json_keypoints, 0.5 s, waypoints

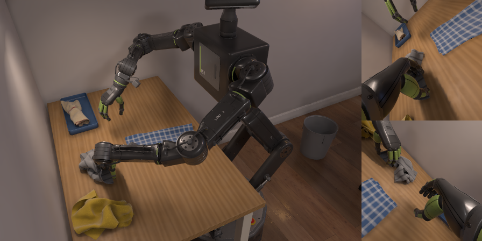R 469 -187 903, 0 -1 -100, 98 20 0, 45, tips 15 17 124, 21 77 126, 4 77 125, -13 77 122, -28 80 109. L 556 42 808, -1 -1 -100, 1 100 -1, 44, tips 15 -17 125, 21 -76 125, 4 -76 125, -13 -77 121, -27 -79 109. Base. Camera 622 916 1672, -31 -73 -60, -91 42 -4
{"right": {"points": [468.9, -186.4, 1023.2, 437.5, -194.0, 903.2, 501.4, -180.8, 903.3], "thumb": [14.6, 16.6, 124.0], "index": [20.9, 77.1, 125.5], "middle": [3.7, 76.5, 125.3], "ring": [-12.8, 77.4, 121.8], "little": [-27.6, 79.7, 109.0]}, "left": {"points": [557.5, 43.0, 928.0, 556.7, 73.5, 807.6, 556.1, 9.6, 808.4], "thumb": [15.3, -17.2, 124.8], "index": [21.3, -76.1, 125.2], "middle": [3.9, -76.1, 125.4], "ring": [-12.9, -76.6, 121.4], "little": [-27.4, -78.7, 109.4]}, "base": [0.0, 0.0, 0.000]}

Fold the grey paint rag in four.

{"right": {"points": [469.0, -186.5, 1023.1, 437.6, -194.1, 903.0, 501.6, -180.9, 903.2], "thumb": [14.7, 16.7, 124.0], "index": [20.9, 76.9, 125.5], "middle": [3.7, 76.6, 125.3], "ring": [-12.8, 76.8, 121.7], "little": [-27.5, 79.6, 109.0]}, "left": {"points": [576.9, 46.3, 918.7, 574.9, 76.4, 798.2, 575.9, 12.7, 799.1], "thumb": [15.1, -16.8, 124.7], "index": [21.3, -76.0, 125.2], "middle": [3.9, -76.4, 125.3], "ring": [-12.9, -76.8, 121.3], "little": [-27.3, -78.5, 109.4]}, "base": [0.1, 0.0, 0.000]}
